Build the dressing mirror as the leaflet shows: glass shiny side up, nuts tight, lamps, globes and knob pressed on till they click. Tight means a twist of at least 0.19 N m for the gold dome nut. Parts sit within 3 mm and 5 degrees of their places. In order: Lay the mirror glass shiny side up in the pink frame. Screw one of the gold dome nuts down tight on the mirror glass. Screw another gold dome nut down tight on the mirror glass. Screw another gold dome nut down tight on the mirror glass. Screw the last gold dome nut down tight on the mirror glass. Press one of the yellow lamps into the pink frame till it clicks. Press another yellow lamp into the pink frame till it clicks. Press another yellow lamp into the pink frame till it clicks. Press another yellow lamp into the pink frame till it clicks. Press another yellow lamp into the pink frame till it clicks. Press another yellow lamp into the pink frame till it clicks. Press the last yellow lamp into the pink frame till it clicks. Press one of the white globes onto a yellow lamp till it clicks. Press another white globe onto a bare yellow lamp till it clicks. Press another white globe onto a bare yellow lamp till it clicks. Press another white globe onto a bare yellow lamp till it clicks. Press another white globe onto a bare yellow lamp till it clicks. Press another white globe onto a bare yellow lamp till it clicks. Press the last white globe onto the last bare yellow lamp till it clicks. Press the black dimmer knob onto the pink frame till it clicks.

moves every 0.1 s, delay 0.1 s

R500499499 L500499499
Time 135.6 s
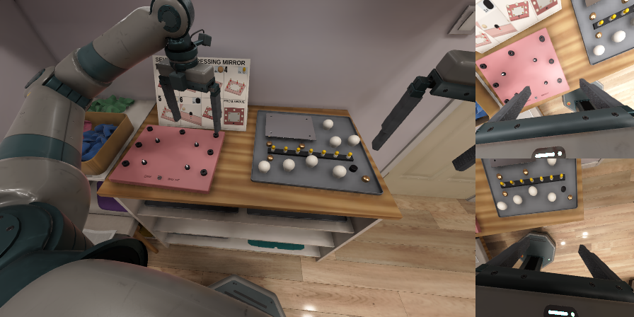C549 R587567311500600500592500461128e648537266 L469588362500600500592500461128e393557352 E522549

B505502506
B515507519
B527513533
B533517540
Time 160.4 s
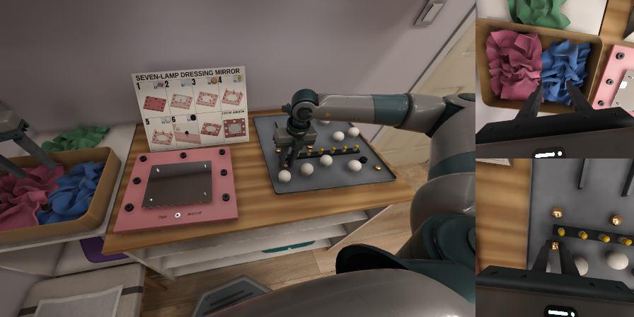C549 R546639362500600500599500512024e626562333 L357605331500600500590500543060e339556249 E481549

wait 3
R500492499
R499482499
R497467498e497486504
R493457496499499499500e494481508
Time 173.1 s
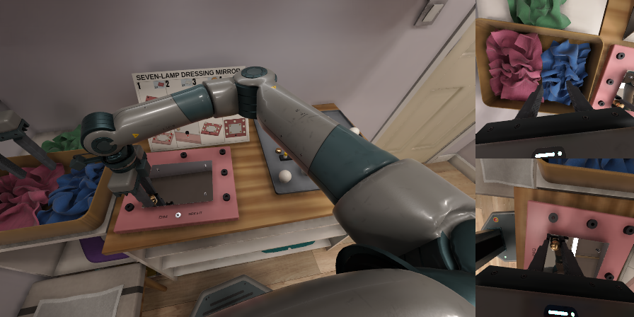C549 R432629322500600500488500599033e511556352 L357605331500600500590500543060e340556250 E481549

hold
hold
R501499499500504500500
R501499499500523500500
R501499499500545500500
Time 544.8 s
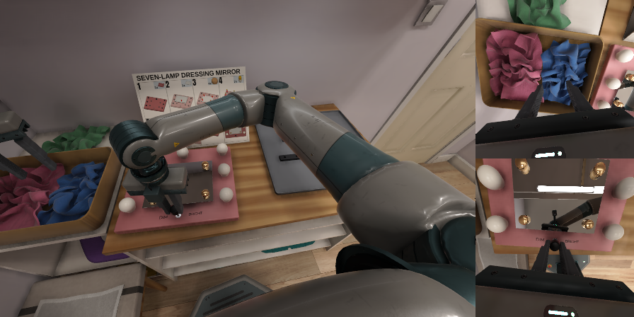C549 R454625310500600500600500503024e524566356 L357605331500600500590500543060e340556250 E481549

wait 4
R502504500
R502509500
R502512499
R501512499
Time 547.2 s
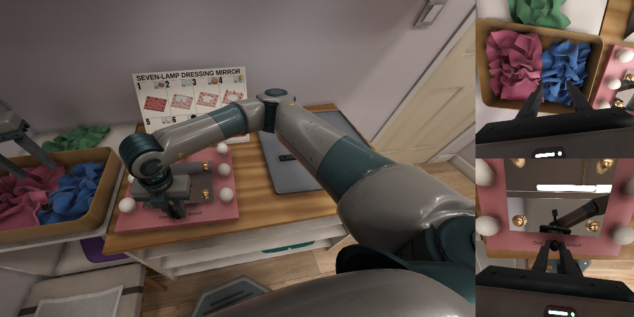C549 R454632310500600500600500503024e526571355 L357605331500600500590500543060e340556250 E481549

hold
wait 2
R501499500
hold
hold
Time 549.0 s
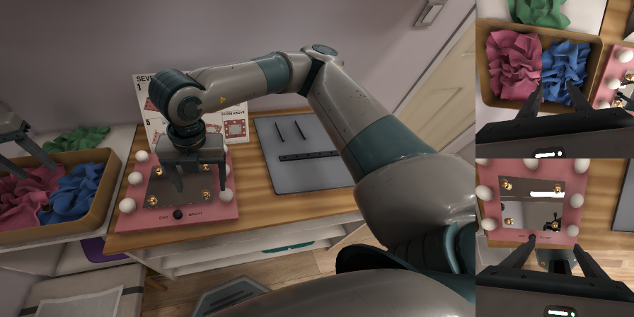C549 R478605317499600501600501504100e547548361 L357606331500600500590500543060e339557249 E481549

R560486518
R560486518
R560485518e572494487
R560486518e571493482
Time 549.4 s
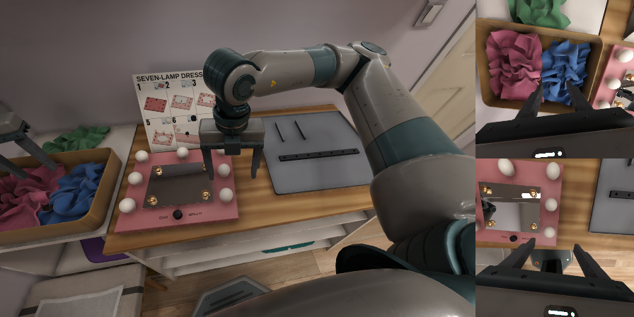C549 R499600324499600501600501504100e571546360 L357606331500600500590500543060e339557249 E481549

R557486517
R552487515
R544489513
R536491510
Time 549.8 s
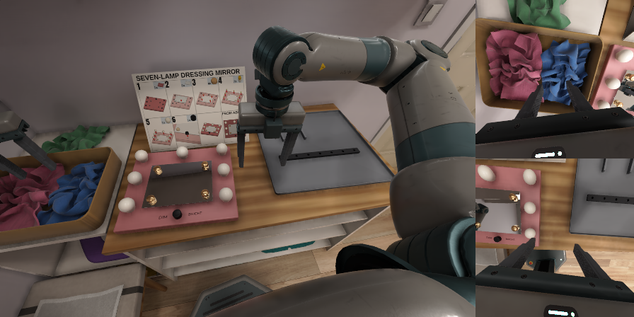C549 R518594330499600501600501504100e596544353 L357605331500600500590500543060e339556249 E481549

R525494507
R517496504
hold
R504499500
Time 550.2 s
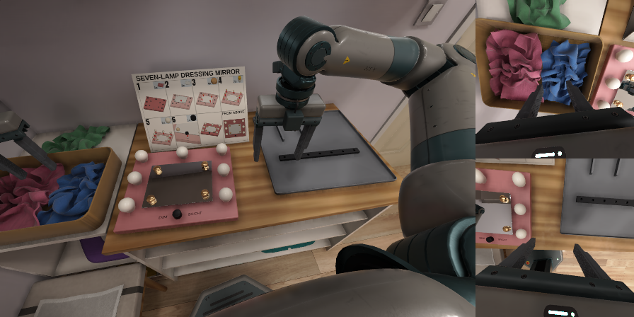C549 R526593333499600501600501504100e607544348 L357605331500600500590500543060e339556250 E481549

hold
hold
hold
hold
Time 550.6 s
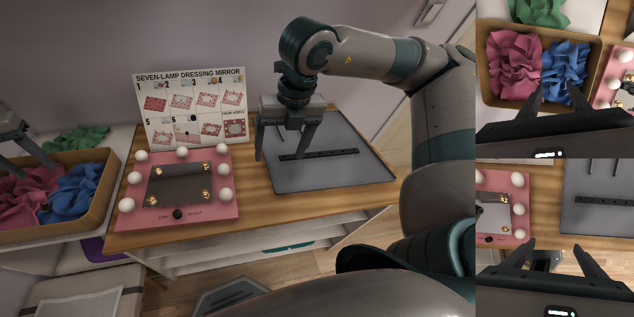C549 R527592333500600501600500504100e608544347 L357605331500600500590500543060e339556250 E481549

R500499499
hold
hold
hold
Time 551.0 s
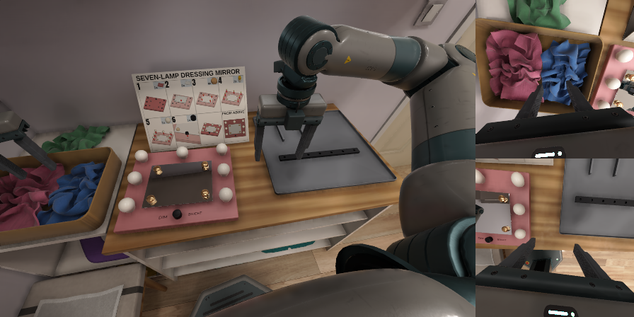C549 R527592333500600501600500504100e608544347 L357605331500600500590500543060e339556250 E481549

done
